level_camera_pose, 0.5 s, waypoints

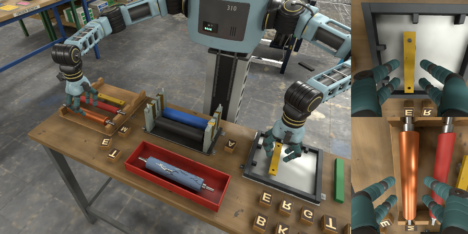R -356 576 694, 0 100 0, 45 0 89, 46, tips 19 -31 131, 19 31 131, -19 31 131, -19 -31 131. L 327 590 478, 0 100 0, 90 0 -44, 34, tips 19 25 131, 19 -25 131, -19 -25 131, -19 25 131. Base. Camera 1469, -1 67 74, 100 1 0
R411644424500600500545500589046t500500500i500500500m500500500r500500500 L582648370500600500590500456034t500500500i500500500m500500500r500500500 B500500500

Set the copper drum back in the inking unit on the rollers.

R411652423500600500545500589047t500499500 L582648369i500499500m500500499
